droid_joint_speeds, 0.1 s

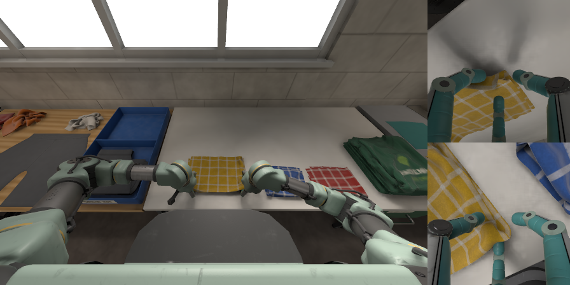R joints 34 38 -65 123 71 -116 -92, 399 -163 847, 27 0 -96, -90 -35 -26, 46, tips 0 -32 146, 26 15 146, -26 15 146. L joints 57 34 -95 121 71 -103 34, 399 119 850, 27 0 -96, 0 100 0, 45, tips 0 31 146, 27 -14 146, -26 -15 146. Torso joints 469. Base. Head 0 49. Camera 104 0 1502, 66 0 -75, 0 -100 0

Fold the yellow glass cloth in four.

[-0.01, 0.03, 0.00, 0.02, -0.01, 0.02, -0.01, 0.65, 0.000, 0.010, -0.002, 0.000, 0.000, 0.000, 0.010, -0.006, -0.003, -0.02, 0.02, -0.01, 0.02, -0.02, 0.00, 0.00, 0.65, 0.000, 0.000, 0.000, 0.000, 0.000, 0.000, 0.013, 0.001, 0.000, 0.000, 0.000, 0.000, 0.00, 0.00, 0.00]
